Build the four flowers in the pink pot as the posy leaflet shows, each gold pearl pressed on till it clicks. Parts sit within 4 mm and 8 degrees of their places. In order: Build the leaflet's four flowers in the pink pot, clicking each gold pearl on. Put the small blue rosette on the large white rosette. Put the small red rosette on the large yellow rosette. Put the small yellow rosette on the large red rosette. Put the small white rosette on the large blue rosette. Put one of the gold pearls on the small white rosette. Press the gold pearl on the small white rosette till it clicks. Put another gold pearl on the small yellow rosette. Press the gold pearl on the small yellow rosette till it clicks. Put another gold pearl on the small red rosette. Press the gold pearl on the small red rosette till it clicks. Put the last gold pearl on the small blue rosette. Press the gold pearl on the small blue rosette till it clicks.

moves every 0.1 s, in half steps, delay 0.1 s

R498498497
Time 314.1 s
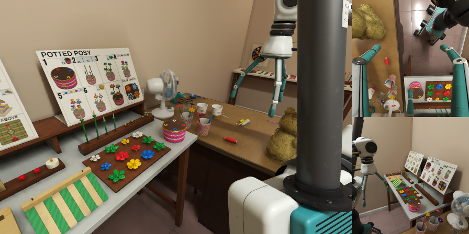C527 R574549378500600500407500463175t500404700i583548700m417548700e656498349

R500494496e502498496
R500486493e501480478
R500472493503500501500e498460459
R499458491e495442449
R500448493e491430447
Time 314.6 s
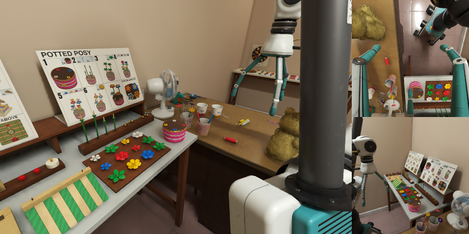C527 R574546377500600500407500463175t500404700i583548700m417548700e655491343

R500438493e486424447
R500434496e487424452
R500436496e486428459
R498446497e490434469
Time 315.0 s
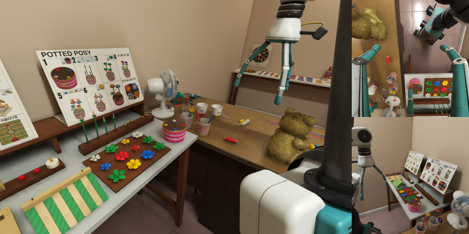C527 R574535376500600501407500463175t500404700i583548700m417548700e652478334

R499448498e492436472
R499448498e492438476
R499448498e495440480
R498446497e497444488
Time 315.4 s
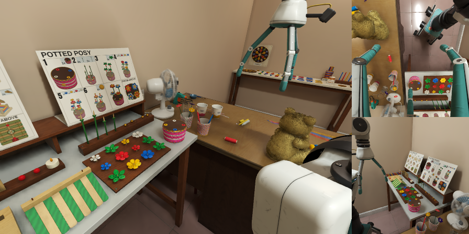C527 R575526376500600501407500463175t500404700i583548700m417548700e650466329

R497448499e500448496
R497450499e503450501
R497450499e504450502
R499448498e504450502
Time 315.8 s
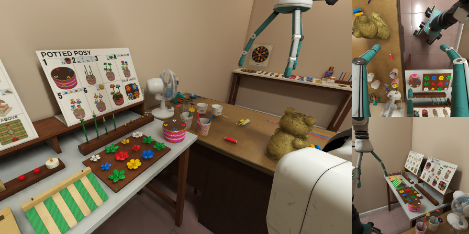C527 R574518376500600501407500463175t500404700i583548700m417548700e649457328

R499446498e504450502
R499448498e503452505
R497446499e501452506
R497448499e503454505
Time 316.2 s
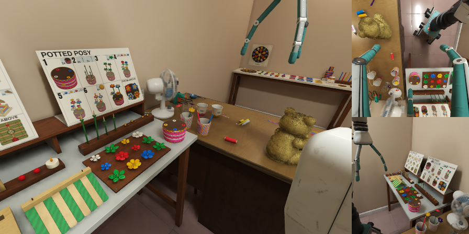C527 R575509377500600501407500463175t500404700i583548700m417548700e649448328

R497450499e503454505
R497452499500500500500e504454507
R497450499e503452508
R497452499e503452508
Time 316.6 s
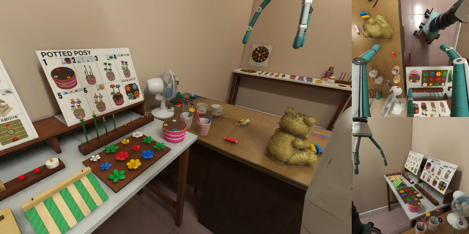C527 R574500377500600500407500463175t500404700i583548700m417548700e649439328

R497458499e504454507
R497470499500500500500e504466507
hold
hold
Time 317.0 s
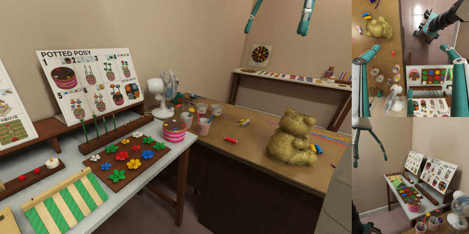C527 R574494377500600500407500463175t500404700i583548700m417548700e649432329

hold
R498496497500500500500
hold
hold
hold
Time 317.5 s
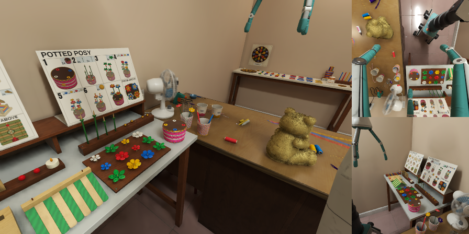C527 R574494378500600500407500463175t500404700i583548700m417548700e649432329

B502500503
B510502513
B522506530
B534510546
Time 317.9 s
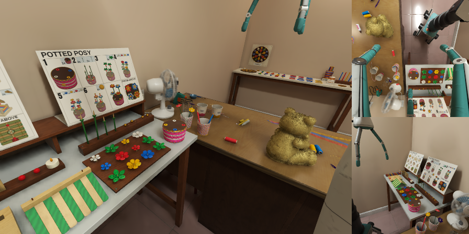C527 R568494381499600500409499459175t500404700i583548700m417548700e643432337

B543513557
B548514564
B549514565
B546513561
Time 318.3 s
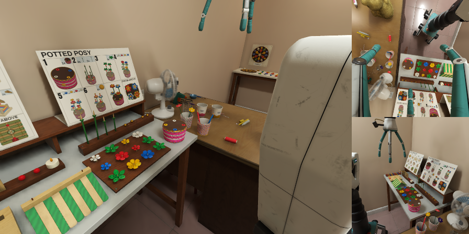C527 R532494396500600500418500443175t500404700i583548700m417548700e615432365

B538510551
B527507537
B514504520
hold
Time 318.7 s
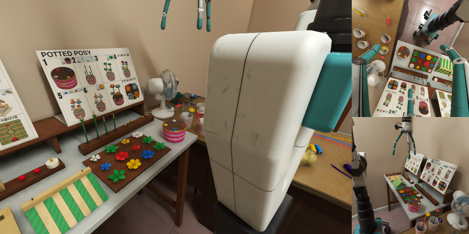C527 R509494401500600500425500434175t500404700i583548700m417548700e597432381

hold
hold
hold
hold
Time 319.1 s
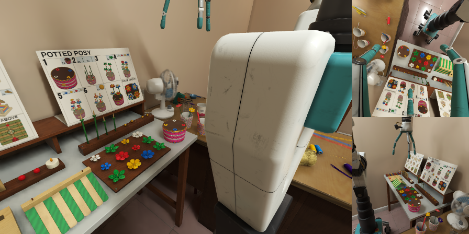C527 R511494401500600500425500434175t500404700i583548700m417548700e597432381

hold
hold
hold
hold
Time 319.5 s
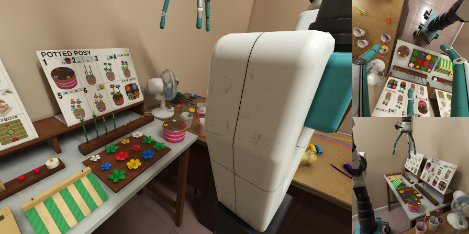C527 R510494401500600500425500434175t500404700i583548700m417548700e597432381

Rt500501499i498499499m502499499
Rt500511502i489494503m511494503
Rt500521505i482490505m518490505
Rt500521505i482490505m518490505
Rt500521504i482490504m518490504
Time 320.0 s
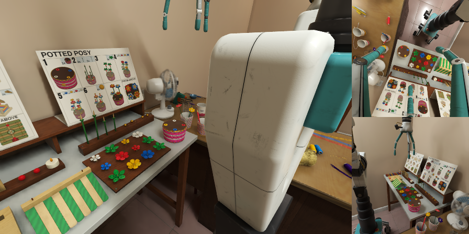C527 R510494401500600500425500434141t500423704i567539704m433539704e597432381

Rt500521503i482489503m518489503
Rt500521502i482489502m518489502
Rt500521501i482489501m518489501
Rt500521500i482490500m518490500
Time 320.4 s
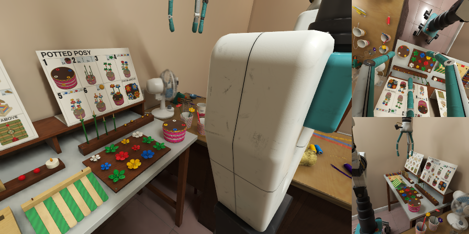C527 R510494401500600500425500434089t500450707i544525707m456525707e597432381

Rt500517499i484491499m516491499
Rt500512498i488493498m512493498
Rt500507498i492495498m508495498
Rt500506497i494496497m506496497
